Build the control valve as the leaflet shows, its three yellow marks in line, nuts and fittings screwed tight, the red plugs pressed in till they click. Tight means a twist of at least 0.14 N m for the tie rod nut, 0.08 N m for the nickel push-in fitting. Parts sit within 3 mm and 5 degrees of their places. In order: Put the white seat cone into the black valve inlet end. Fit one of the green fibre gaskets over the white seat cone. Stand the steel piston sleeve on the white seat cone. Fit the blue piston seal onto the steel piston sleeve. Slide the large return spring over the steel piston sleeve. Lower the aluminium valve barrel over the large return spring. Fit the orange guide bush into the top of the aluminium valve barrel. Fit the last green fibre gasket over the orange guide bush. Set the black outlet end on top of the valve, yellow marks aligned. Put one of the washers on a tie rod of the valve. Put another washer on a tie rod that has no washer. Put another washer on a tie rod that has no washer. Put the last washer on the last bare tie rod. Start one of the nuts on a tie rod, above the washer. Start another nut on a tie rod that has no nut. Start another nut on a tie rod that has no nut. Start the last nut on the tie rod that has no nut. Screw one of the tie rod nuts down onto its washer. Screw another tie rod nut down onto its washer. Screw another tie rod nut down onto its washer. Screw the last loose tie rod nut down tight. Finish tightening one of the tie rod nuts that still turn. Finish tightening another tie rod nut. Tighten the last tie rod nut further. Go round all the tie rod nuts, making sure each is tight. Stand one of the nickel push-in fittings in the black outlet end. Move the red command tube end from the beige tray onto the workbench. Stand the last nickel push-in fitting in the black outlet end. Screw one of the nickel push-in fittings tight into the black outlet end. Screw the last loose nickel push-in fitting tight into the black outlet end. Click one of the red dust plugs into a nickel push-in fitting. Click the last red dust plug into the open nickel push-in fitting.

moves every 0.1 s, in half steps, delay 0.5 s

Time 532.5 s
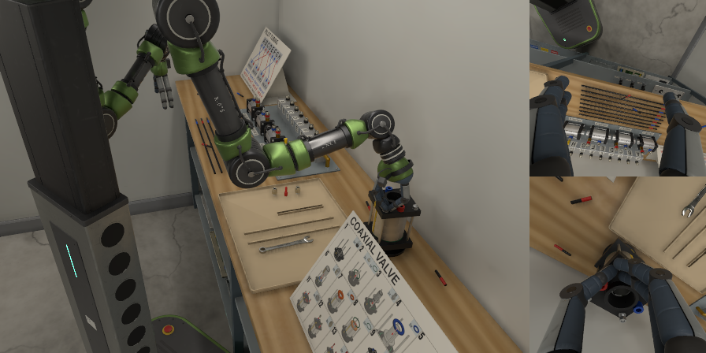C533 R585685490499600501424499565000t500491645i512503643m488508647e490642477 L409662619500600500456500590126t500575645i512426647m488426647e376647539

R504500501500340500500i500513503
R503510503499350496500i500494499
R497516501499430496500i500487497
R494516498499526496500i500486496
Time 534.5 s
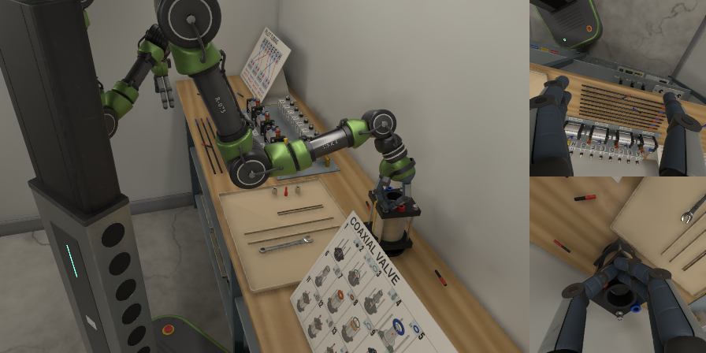C533 R585684490498600501409498542000t500492645i512505645m488507646e488643476 L409662619500600500456500590126t500575645i512426647m488426647e376647539

R495482502496570499500i500517506m500499501
R498468506499484497500i500519506m500498501
R499466504498446499500m500499500
R496474499498454499500i500495498m500500499
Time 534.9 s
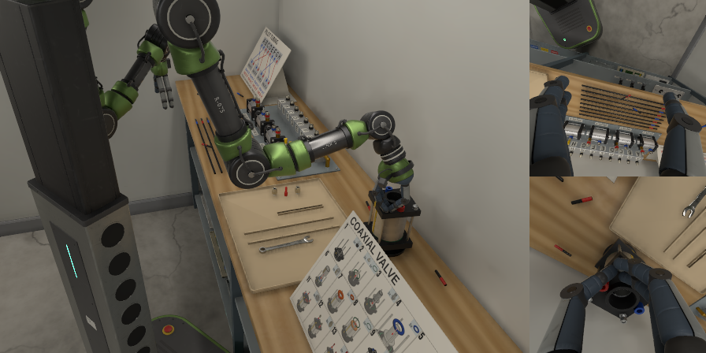C533 R585685489499600501424499565000t500491645i512503644m488508646e490642477 L409662619500600500456500590126t500575645i512426647m488426647e376647539

Ri500488496
Ri500487496
hold
hold
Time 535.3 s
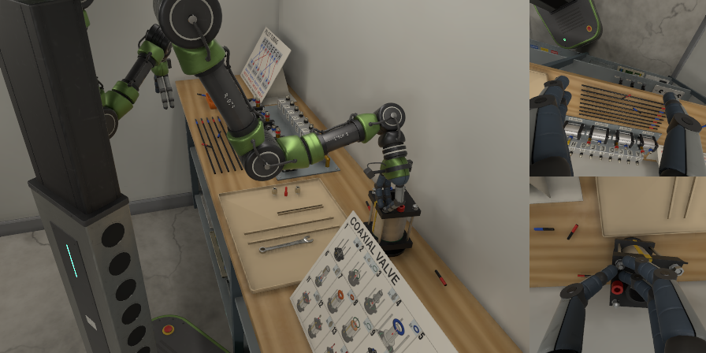C533 R585683490500600500465500594005t500491645i512518650m488508647e497640480 L410662619500600500456500590126t500575645i512426647m488426647e376647539

hold
hold
hold
R496498499
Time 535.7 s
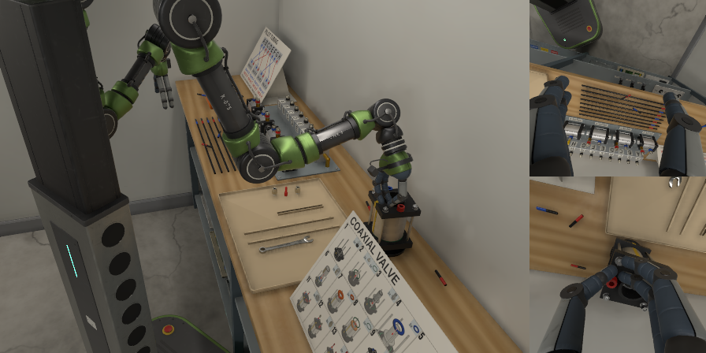C533 R584680490500600500447500585002t500491645i512512648m488508647e494641479 L409662619500600500456500590126t500575645i512426647m488426647e376647539

hold
hold
hold
hold
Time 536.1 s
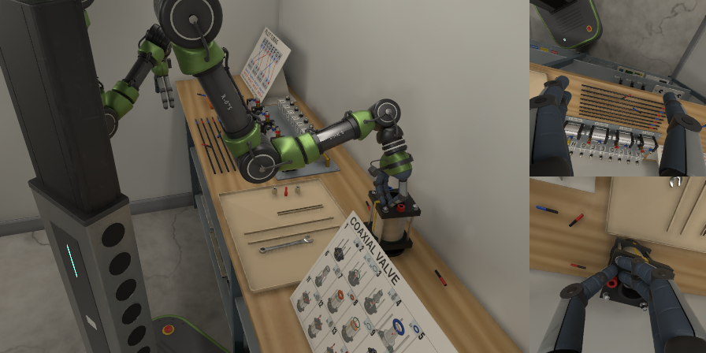C533 R585680490500600499447501585000t500491645i512509647m488508647e494641479 L410662619500600500456500590126t500575645i512426647m488426647e376647539

hold
R499496502502510501500
R500494506503524499500
R502490513504550495500
R500488517504570489500
R500488519506574481500
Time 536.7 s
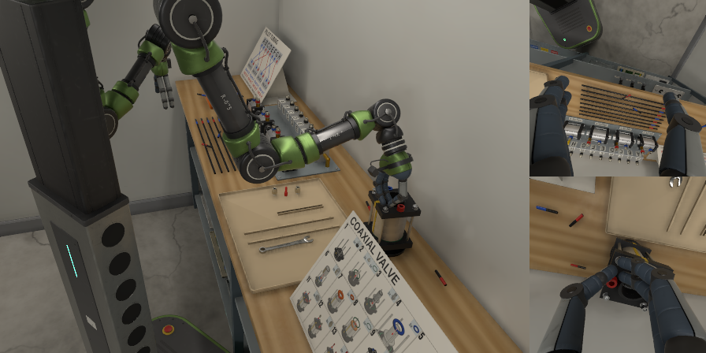C533 R585680490500600500447501585000t500491645i512509647m488508647e494641479 L409662619500600500456500590126t500575645i512426647m488426647e376647539

R500488517509568474500
R497490514513560468500
R496490511517556468500
R496490511521554465500
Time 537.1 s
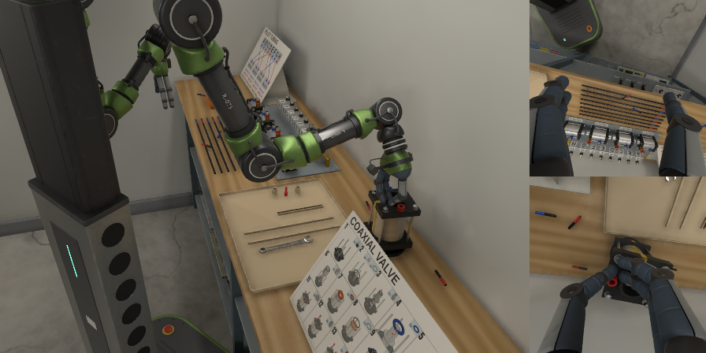C533 R585680491501600501456500590000t500491645i512509647m488508647e496640480 L409662619500600500456500590126t500575645i512426647m488426647e376647539

R498492512524552462500
R498492512526550460500
R499492515533552460500
R499492516543562462500
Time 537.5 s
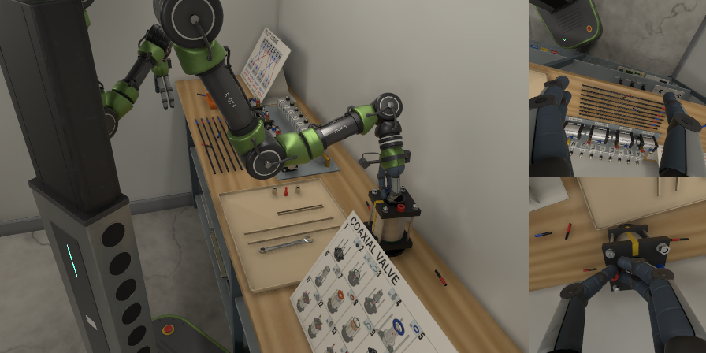C533 R586678494513599503491499600000t500491645i512509647m488508647e496640481 L409662619500600500456500590126t500575645i512426647m488426647e376647539

R499492521555572464500
R500492523563580471500
R502494524568584481500
R504496525571584491500
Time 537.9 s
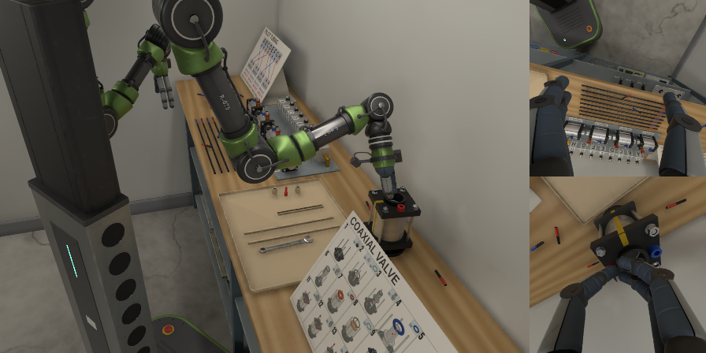C533 R586677496534594507518486597000t500491645i512509647m488508647e491642480 L409662619500600500456500590126t500575645i512426647m488426647e376647539

R504500525574582500500
R504500525573580508500
R504500525573578516500
R506502525569578526500
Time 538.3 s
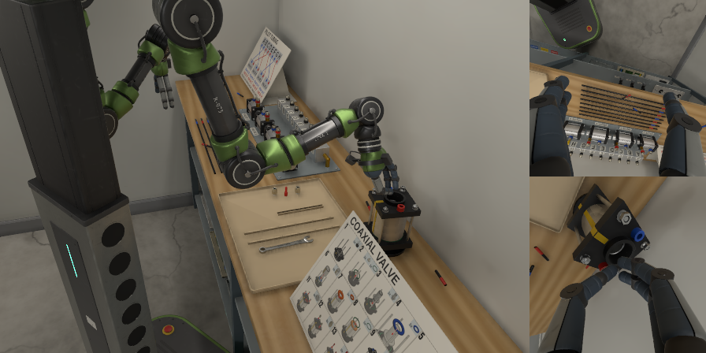C533 R587676499553584513541461583000t500491645i512509647m488508647e485644477 L409662619500600500456500590126t500575645i512426647m488426647e376647539

R506504525564580535500
R508508526558584545500
R510510527551584555500
R509510524537576557500
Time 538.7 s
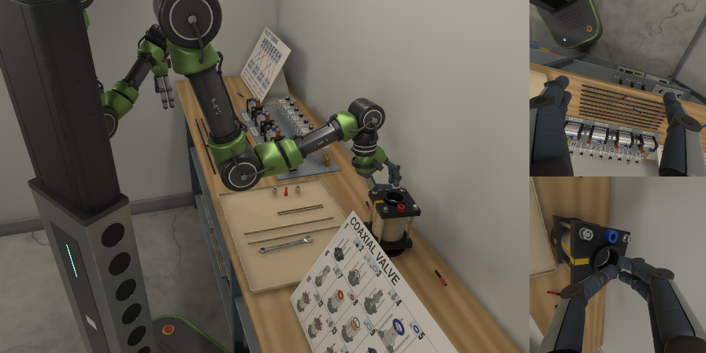C533 R588676503565574517568434532000t500491645i512509647m488508647e484644476 L409662619500600500456500590126t500575645i512426647m488426647e376647539

R507508522525564557500
R505506516515556554500
R504506514510552552500
R504506514504550550500
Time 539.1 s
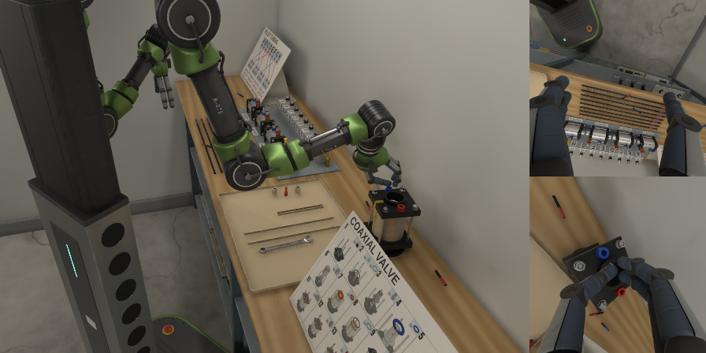C533 R589676507560578516579444477000t500491645i512509647m488508647e488643475 L409662619500600500456500590126t500575645i512426647m488426647e376647539

R506506515498548548500
R506504515495548547500
R506504515493548546500
R504504512494546536500
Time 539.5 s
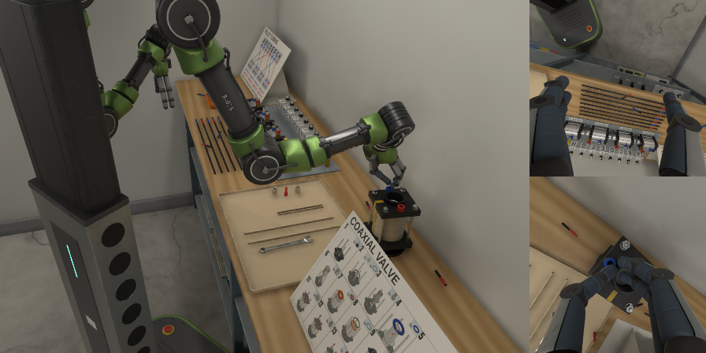C533 R591679511539591511576475440000t500491645i512509647m488508647e499639477 L409662619500600500456500590126t500575645i512426647m488426647e376647539

R502504511496542524500
hold
R497500503499516504500
hold
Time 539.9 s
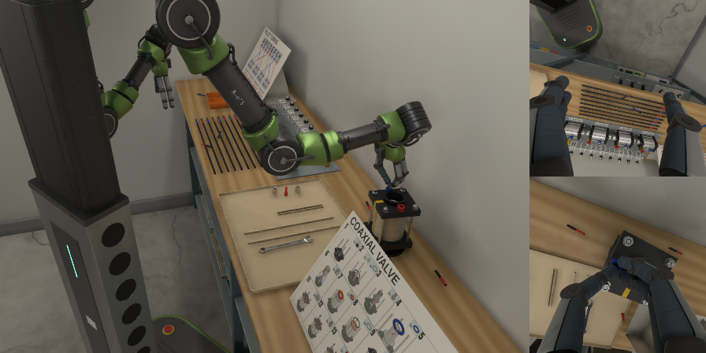C533 R591680513516599504561493421000t500491645i512509647m488508647e509634479 L409662619500600500456500590126t500575645i512426647m488426647e376647539

hold
hold
hold
hold
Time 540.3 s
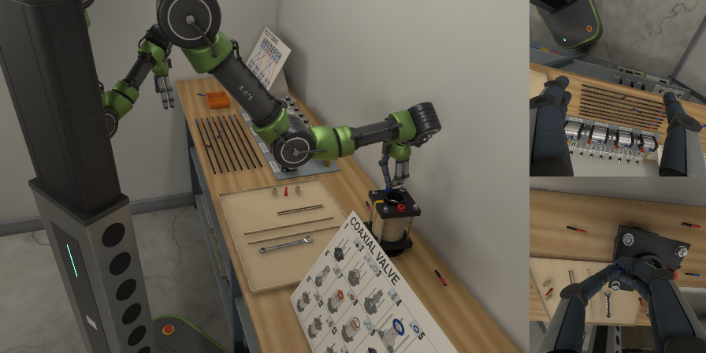C533 R592681515500600500542500409000t500491645i512509647m488508647e515630481 L410662619500600500456500590126t500575645i512426647m488426647e376647539

R498498499
hold
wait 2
R453496490
R415494482503502499500
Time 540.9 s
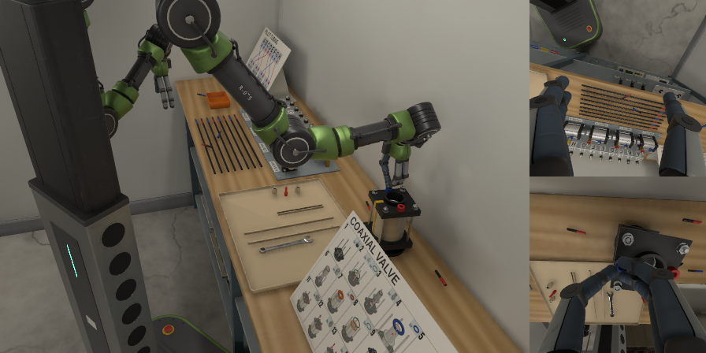C533 R592681515500600499540500408000t500491645i512509647m488508647e514630481 L409662619500600500456500590126t500575645i512426647m488426647e376647539

R412496480
R441496486
R473500493
R491506497
R498512499
R500516500499508502500
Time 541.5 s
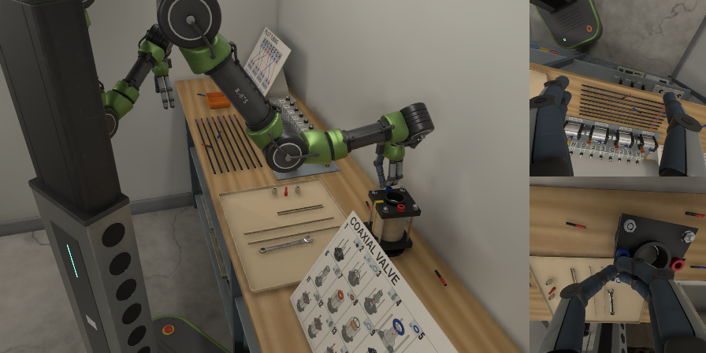C533 R585681514500600500540500408000t500491645i512509647m488508647e510633480 L410662619500600500456500590126t500575645i512426647m488426647e376647539

R499516502500550500500
R499512504498598499500
R501510504500638500500m500502502
R504508508500656500500m500504503
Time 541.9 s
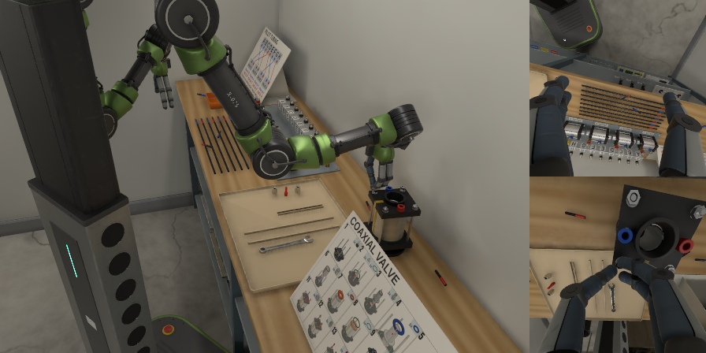C533 R580681512500600500539500408000t500491645i512509647m488508647e503637478 L409662619500600500456500590126t500575645i512426647m488426647e376647539

R504504506503664499500m500505504
R504502501503650497500
R499496497503570497500m500505504
R494492498503474497500m500505504
